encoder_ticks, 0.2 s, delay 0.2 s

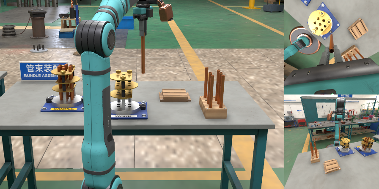R joints 38 -5 83 0 102 101, 479 -321 390, 0 0 -100, 66 -75 1, 15. Base. Camera -1176 277 680, 89 -32 -32, -34 -94 0
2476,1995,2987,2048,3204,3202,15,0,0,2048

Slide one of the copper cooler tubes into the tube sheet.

2360,1969,3008,2051,3209,3317,0,0,0,2048
